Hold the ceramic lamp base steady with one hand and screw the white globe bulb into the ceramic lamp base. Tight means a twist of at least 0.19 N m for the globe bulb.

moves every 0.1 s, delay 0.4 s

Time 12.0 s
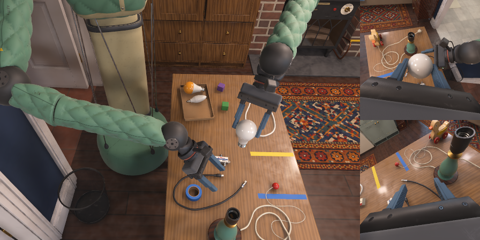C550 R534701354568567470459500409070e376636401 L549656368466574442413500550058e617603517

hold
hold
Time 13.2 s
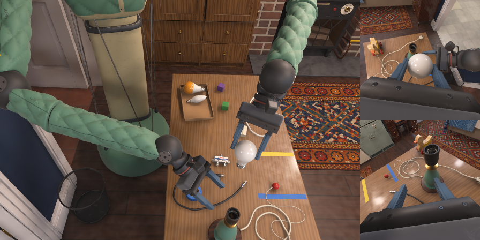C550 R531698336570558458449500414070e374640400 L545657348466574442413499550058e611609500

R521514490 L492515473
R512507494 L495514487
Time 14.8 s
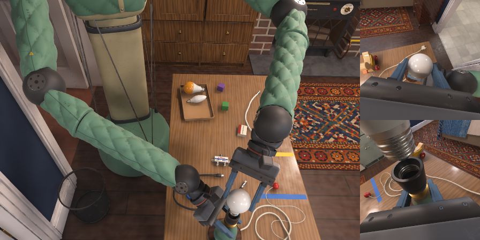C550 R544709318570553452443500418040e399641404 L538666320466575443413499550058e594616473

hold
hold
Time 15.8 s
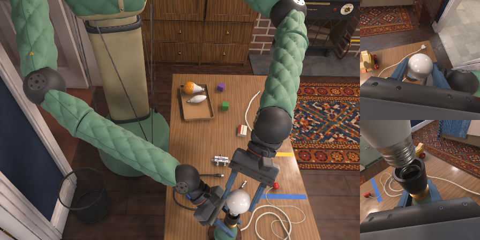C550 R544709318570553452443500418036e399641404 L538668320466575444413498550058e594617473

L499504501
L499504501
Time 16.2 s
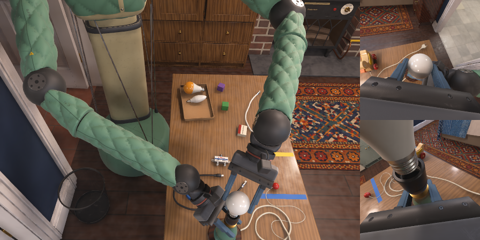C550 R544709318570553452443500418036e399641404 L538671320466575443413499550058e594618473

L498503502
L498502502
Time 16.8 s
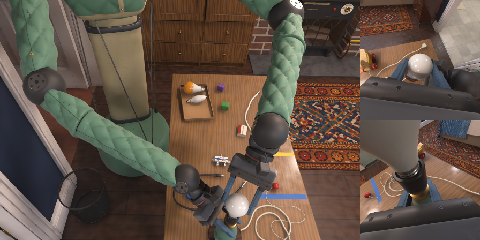C550 R544709318570553452443500418036e399641404 L538673320466575443413499550058e593619473

hold
hold
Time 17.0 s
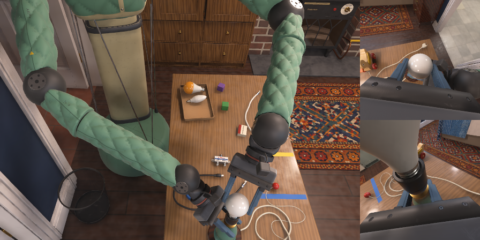C550 R544709318570553452443500418036e399641404 L538673320466575443413499550058e593620473

L498498501500500500514
L498498501500500500510
hold
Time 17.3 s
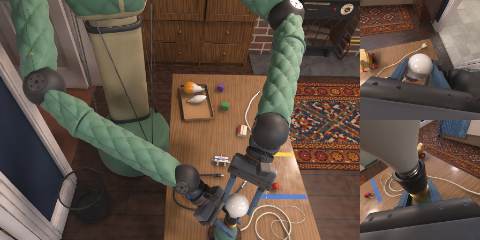C550 R544709318570553452443500418036e399641404 L538673320466575443413499550058e593619473

hold
L499498501503497499500
L499499501508492498500
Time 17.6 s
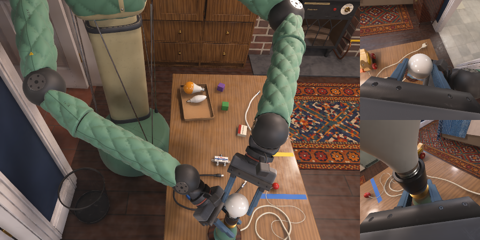C550 R544709318570553452443500418036e399641404 L538674320466575443413499550069e593620473

L499499501512488497500
L499499501514487497500
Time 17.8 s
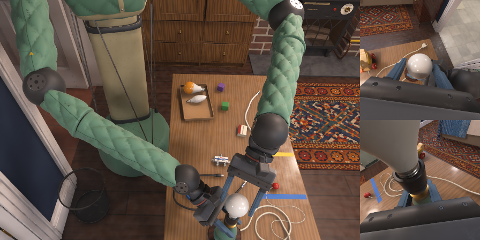C550 R544709317570553452443500418036e399641404 L538674320466575443413499550068e593620473

L499499501515487497500
L498499502515487498500
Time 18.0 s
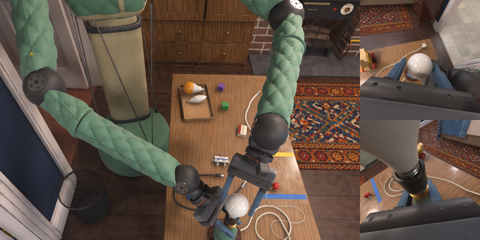C550 R544709317570553452443500418036e399641404 L538674320468577445412498547068e593618471

L499499502514486497500
L500500502514487497500
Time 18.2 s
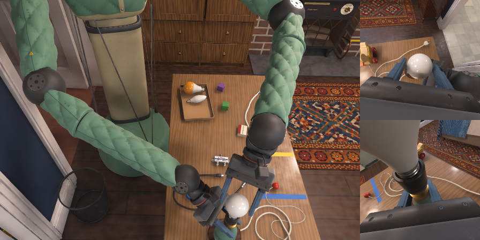C550 R544709317570553452443500418036e399641404 L538674320473581448409496541068e592617470

L499499502514487497500
L499499503514487497500
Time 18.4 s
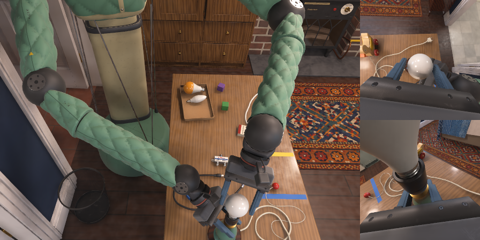C550 R544709317570553452443500418036e399641404 L538674320480587455405494532068e590615466

L499499503514487497500e476493471
L499499502514487498500
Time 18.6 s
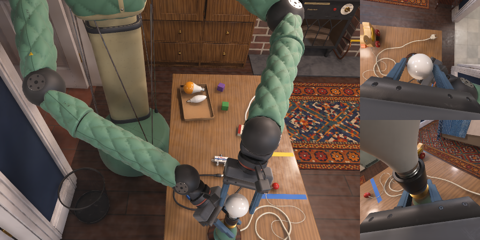C550 R544709317570553452443500418036e399641404 L538675320485591462402493521068e587614462

L500499502514487497496
L498500503515487497500
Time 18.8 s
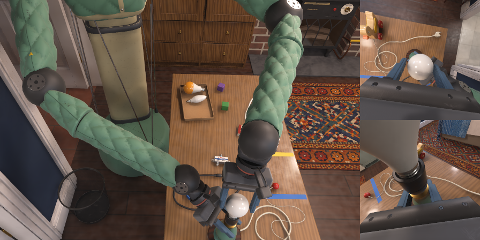C550 R544709317570553452443500418036e399641404 L538675320490595471401493511068e584612457

L498499503512489498500
L499497502506494499496
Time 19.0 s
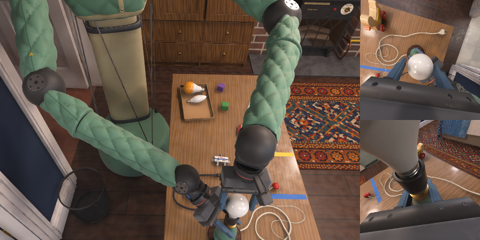C550 R544709317570553452443500418036e399641404 L538675321495598480400495501068e581610453

hold
L500498502500500499496
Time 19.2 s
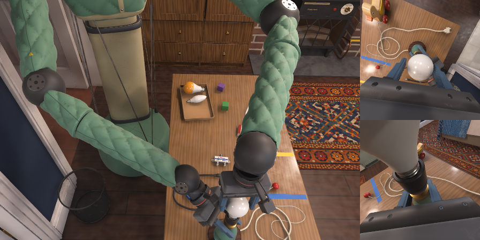C550 R544709317570553452443500418036e399641404 L539675321498599490400497491068e577609449

hold
hold
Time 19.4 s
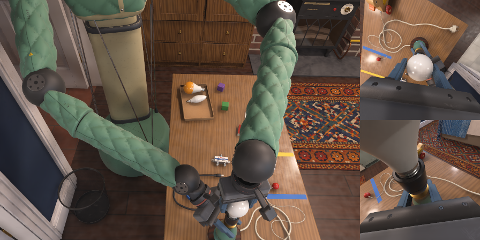C550 R544709317570553452443500418036e399641404 L538676321500600499402500482064e573608445

L498498501500500500496
hold
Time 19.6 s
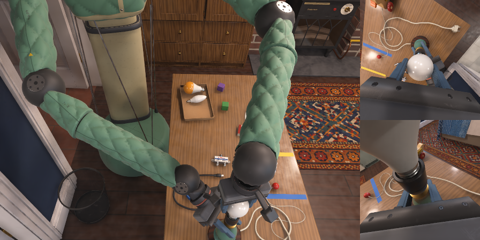C550 R544709317570553452443500418036e399641404 L539676321500600501402500481060e573608444

hold
L498499501500513500500
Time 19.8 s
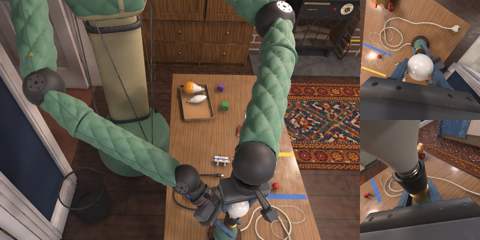C550 R544709317570553452443500418036e399641404 L539676322501600501402501481058e573608444

L499499501500528500500
L499499501500541500500e490498491
L498499501500549500500
L498499501500553500500
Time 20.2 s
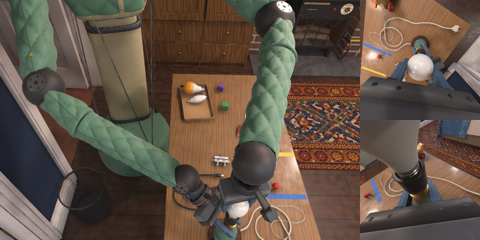C550 R544709317570553452443500418036e399641404 L539676322501600501402501482058e573608444

L498499501501553500500e489498490
L498499501501552501500
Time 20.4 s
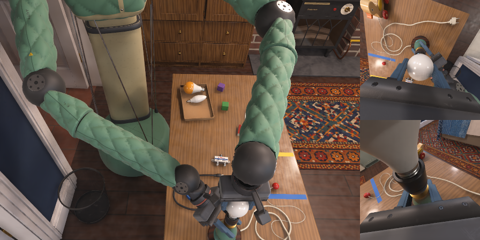C550 R544709317570553452443500418036e399641404 L539676321501600500401501515058e573607444

R499498504 L498499501501552501500
L498499501500554500500e489499490
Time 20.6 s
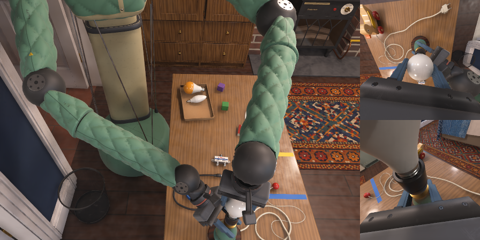C550 R544709317570553452443500418036e399641404 L539676321501600500410501543058e573606444

L498499502500553500500
L498499502501554500500
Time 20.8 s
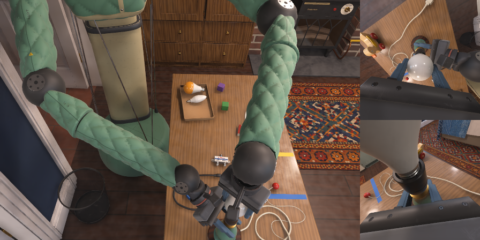C550 R544709317570553452443500418036e399641404 L539676321501600500432501573058e574605444

L498499502501553500500e488500488
L498499501501553500500
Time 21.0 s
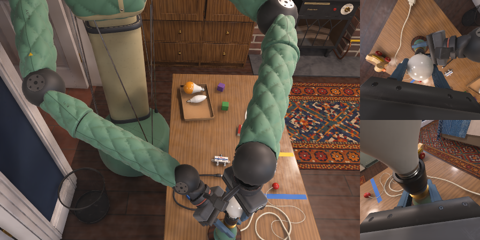C550 R544709317570553452443500418036e399641404 L539676321501600500464500593058e574604444

L498499501501553500500
L498499502501552500500e488501490
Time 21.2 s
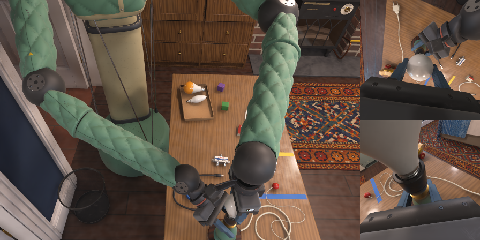C550 R544709317570553452443500418036e399640404 L539676321501600500502500600058e574603444

L498499502500553500500
L498499502500553501500
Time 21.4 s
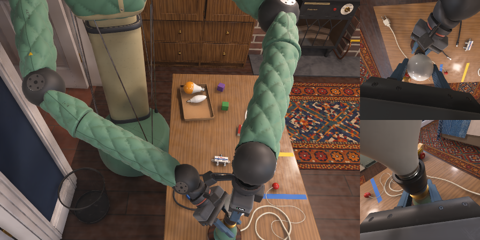C550 R544709318570553452443500418036e399641404 L539676321501600500541500591058e574602443

L498499502500551500500e489501490
L498499501500539500500
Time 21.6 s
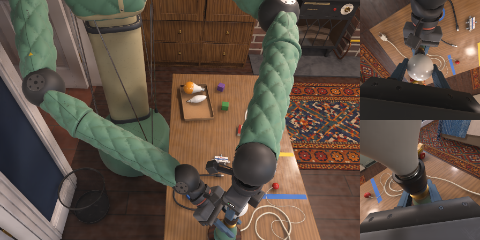C550 R544709318570553452443500418036e399641404 L539676321501600500572499570058e574601443

R499499503500500500505 L498499501500526500514
L498499502500513501509
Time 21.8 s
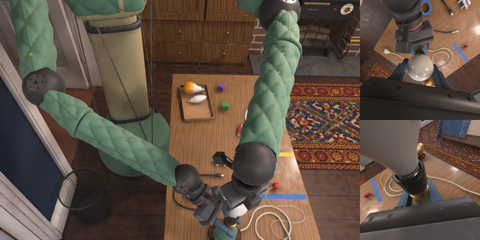C550 R544709318570553452443500418036e399641404 L539676321501600500593499537058e574600443

hold
hold
